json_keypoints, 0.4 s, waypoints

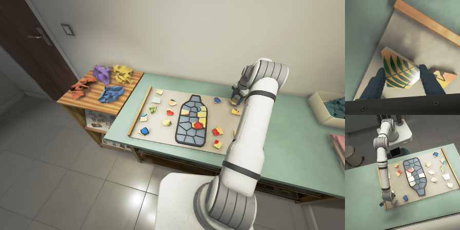R 706 -226 54, 0 0 -100, -89 -45 0, 56. Base. Camera -1 156 739, 62 5 -79, 9 -100 0
{"arm": {"points": [705.7, -225.9, 173.8, 740.1, -208.8, 53.9, 672.2, -243.2, 53.6]}, "base": [0.0, 0.0, 0.000]}

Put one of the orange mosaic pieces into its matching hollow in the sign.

{"arm": {"points": [660.1, -159.6, 193.8, 680.0, -137.4, 73.8, 640.5, -182.0, 73.7]}}
